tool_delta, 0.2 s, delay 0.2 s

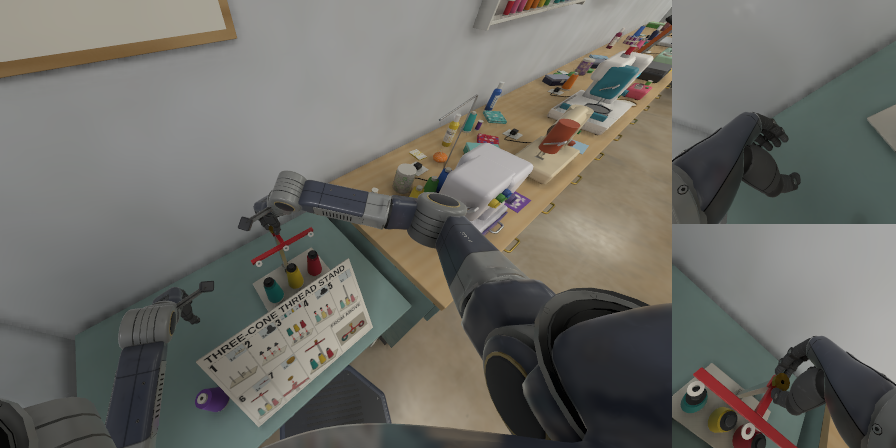R -189 528 406, 0 100 0, -73 0 69, 19, tips 15 27 124, 23 60 125, 7 63 126, -10 40 60, -21 40 54. L -400 635 198, 0 100 0, 70 0 -72, 50, tips 15 -15 124, 21 -79 126, 4 -79 125, -12 -80 122, -27 -82 109. Base. Camera 822, 0 78 62, 100 0 0

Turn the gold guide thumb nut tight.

R500500500500500586485t502514496i499496499m499491496r500501497l500500498 L500500500500500500501t500500500i500500500m500500500r500500500 B500500500
